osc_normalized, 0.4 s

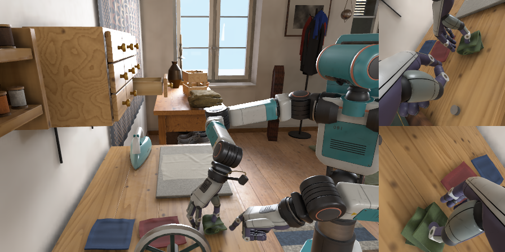R 597 -275 35, -16 7 -98, 90 -40 -18, 46, tips 19 34 122, 21 94 122, 4 96 123, -13 94 119, -28 90 104. L 650 -99 89, 9 -13 -99, -17 97 -14, 0, tips 33 -78 94, 29 -110 116, 5 -29 74, -8 -26 69, -19 -28 64. Camera 1149 123 570, -72 -62 -31, -65 76 0

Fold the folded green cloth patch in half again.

[-0.001, 0.000, 0.184, -0.067, -0.147, 0.003, 0.05, -0.001, 0.006, -0.004, 0.000, 0.000, 0.000, 0.000, 0.000, 0.000, 0.000, 0.000, 0.000, 0.000, 0.000, 0.000, 0.000, 0.000, 0.000, 0.000, 0.000, 0.000, 1.00, 0.000, 0.000, 0.000, 0.000, 0.000, 0.000, 0.000, 0.000, 0.000, 0.000, 0.000, 0.000, 0.000, 0.000, 0.000]
